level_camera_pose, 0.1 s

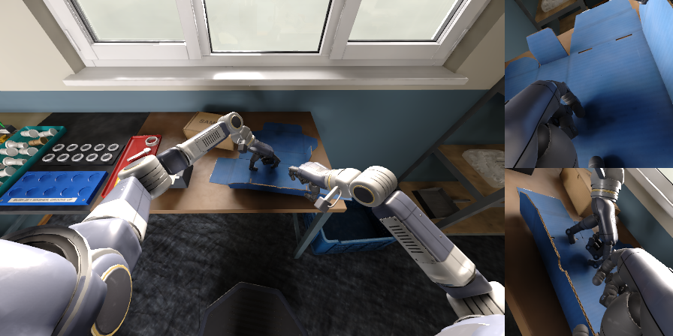R 153 498 334, -12 98 16, -55 -20 81, 34, tips 16 13 109, 16 80 111, 6 44 74, -10 40 67, -21 39 60. L 49 572 470, 5 98 -20, -99 2 -16, 33, tips 16 -13 108, 15 -80 110, 6 -44 74, -10 -40 66, -21 -39 60. Base. Head 10 50. Camera 574, 0 77 64, 100 0 0
R538624333488598516445480581034t500500500i500500500m500500500r500500500l500500500 L512643368505598480401502484033t500500500i500500500m500500500r500500500l500500500 B500500500 E500500

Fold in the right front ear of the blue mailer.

R547625330478596517428473564033r500500499 L512647367504598479401500484030t500496503i499499502
